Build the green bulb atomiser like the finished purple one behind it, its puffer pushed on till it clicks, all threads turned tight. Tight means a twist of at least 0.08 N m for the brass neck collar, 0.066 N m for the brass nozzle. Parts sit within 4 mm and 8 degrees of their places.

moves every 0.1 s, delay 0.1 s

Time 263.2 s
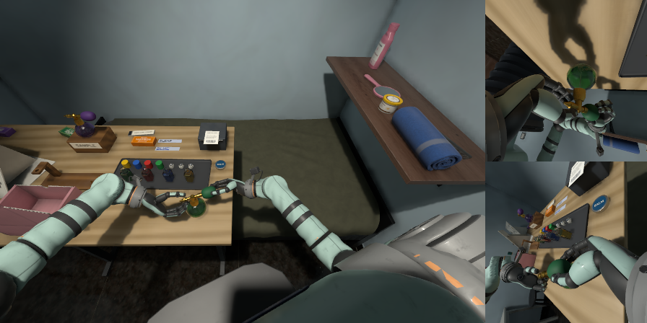C551 R477638336408494461465557575028t514516605i517557605m504557605e566623273 L455637327594500535477424561015t512474604i520447606m505447605e397591257 E476548

L500498499501500501500t501493498i500504499m500503499
L500498499501500501500t502484494i499509497m500508497
L501498499505500502500t504472486i497515493m499514493
L501499498521500508500t504473486
L500499498538500514500t502478489i498512495m499511495
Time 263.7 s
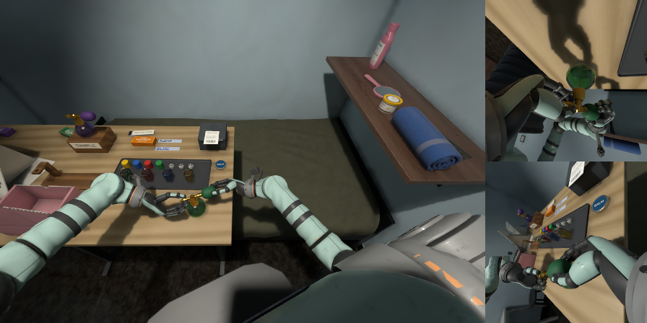C551 R477638336408494461465557575028t514516605i517557605m504557605e566623272 L455637327594500535479422558004t513468603i520451604m505451604e396591256 E476548

L500498497547500517500t502480491i499511496m500509496e488516462
L500498497550500519500t500480491i499510496
L500499498550500519500t499484493i498508497m500506497
L500499498551500519500t498487495i498506498m500505498
L500499498551500518500t498490497i499505499m500503499
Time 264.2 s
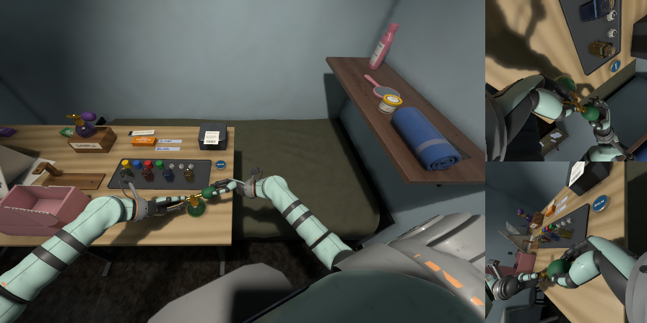C551 R477638336408494461465556575028t514516605i517557605m504557605e566623273 L456637327594501534508403479003t515468603i520452604m505452604e391599238 E476548

L501499498550500518500t498492497i499504499m500502499
L501499498546499516500t498494498i499503499e534531470
L501500499540499514500t498496498i499502499m500502499e556539472
L500500499532498512500t498498499m500502499e566536478
L500500498518498506500t499496498i500503499
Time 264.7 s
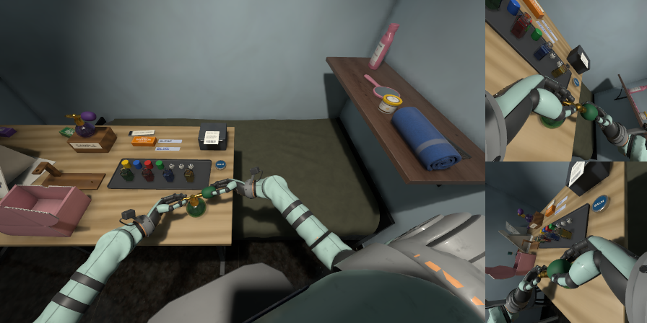C551 R477638336408495461465557575028t514516605i517557605m504557605e566623273 L456636326594501533531460414005t513469603i520451605m505450604e408616220 E476548

Lt499491497i499505498m500504498
hold
Lt500490497m500505498
hold
hold
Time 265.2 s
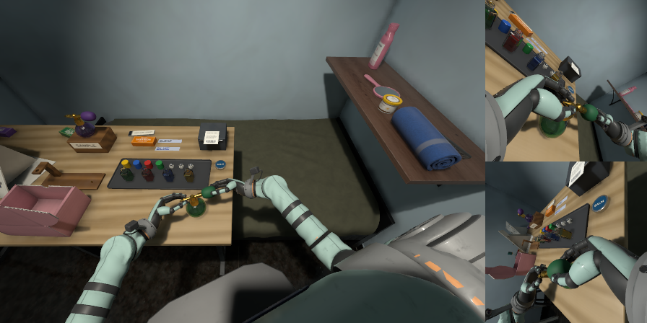C551 R477638336408494461465557575028t514516605i517557605m504557605e566623273 L456637326594500535534475409005t512469603i520451605m505451604e418621217 E476548

L499499499t500491497
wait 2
L499499499501500501500t500492497i499504499m500504499
Lt500497499i500502500m500501500
L500499499501500500500t500501500i500499500m500499500
L500498499499500499500
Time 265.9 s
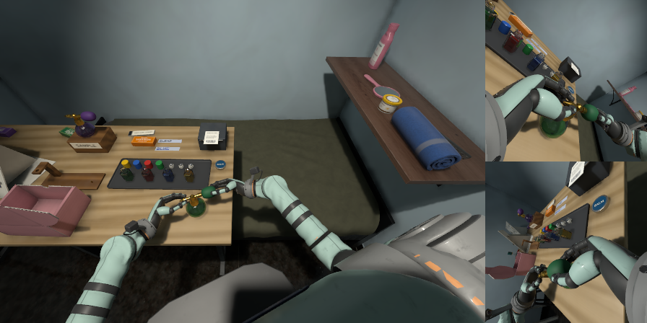C551 R477638336408494461465557575028t514516605i517557605m504557605e565623273 L455637326594501535534476409006t513469604i520450605m505450605e419621217 E476548

L500498499485500494500t500502500i500498500m500498500e464485507
L501498499470500489500i500498500m500498500
L499498499463501486500m500498500
L498498499457500483500e465472526
L499498500451500482500t500502500
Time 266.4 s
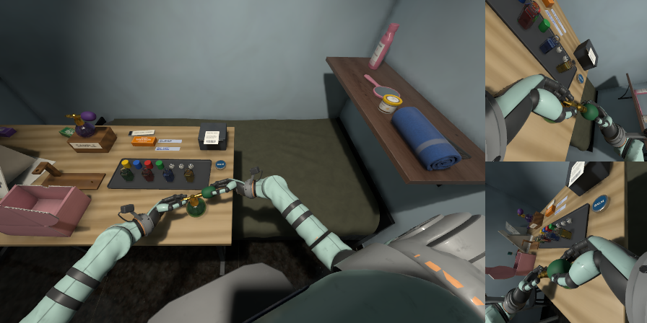C551 R477638336408494461465557575028t514516605i517557605m504557605e566623273 L456637326594499534525434430011t513471604i520448605m505448605e400611224 E476548

L500498500449500482500
L500497500449501482500
L500497500449501481500t500501500
L500497500449501481500i500499500
L501497500450501481500t500501500
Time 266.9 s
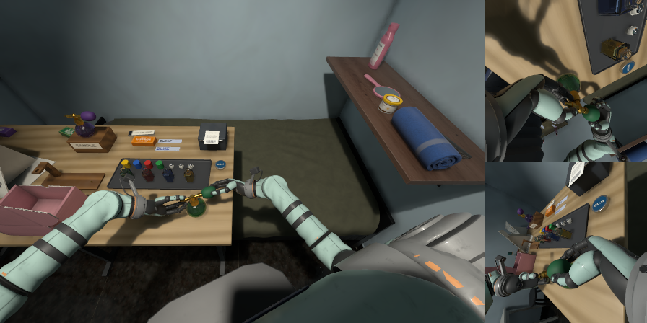C551 R477638336408494461465557575028t514516605i517557605m504557605e566623273 L455637326593500536494402516013t513473604i520448605m505447605e391596243 E476548

L502496500456501483500
L502496500475501490500
Lm500499500
L502497499t500501500
Lt500501501m500499501
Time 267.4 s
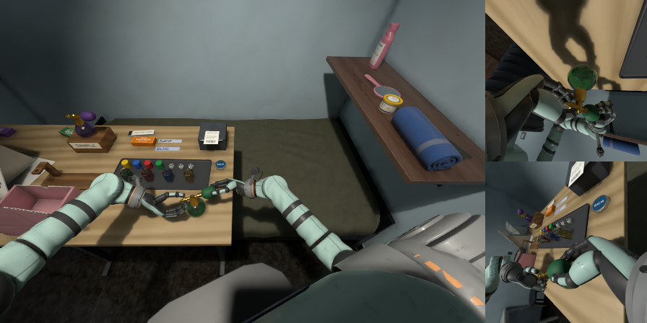C551 R477638336408494461465557575028t514516605i517557605m504557605e566623272 L455637326594501535478425562015t513474604i520447605m505447605e397591257 E476548

hold
Li500499500
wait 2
L502499499t500496500i500503500m500504500
L502499500501499499500t501494499i500502500m500503499
Lt502481493i499508497m500509496
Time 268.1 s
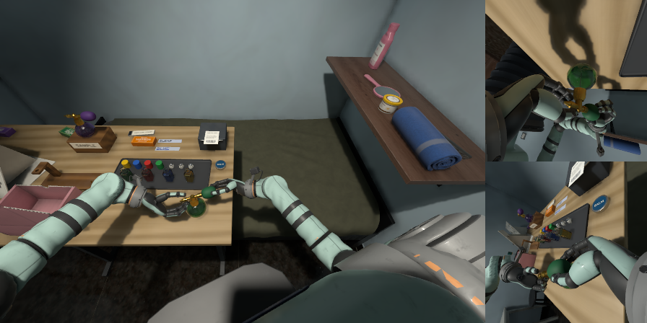C551 R477638336408494461465557575028t514516605i517557605m504557605e566623273 L456637327594500535477424561014t513474605i520447605m505448606e397591257 E476548

L501499499501500500500t500498500i500503500m500502500
L501499499502500501500t501491497i499504499m500505499
L500499499505500502500t502482492i498509497m500509496
L500499498520500508500t503475488i498510496m499511494
L501499498537500515500t502481492i499508497m499508496
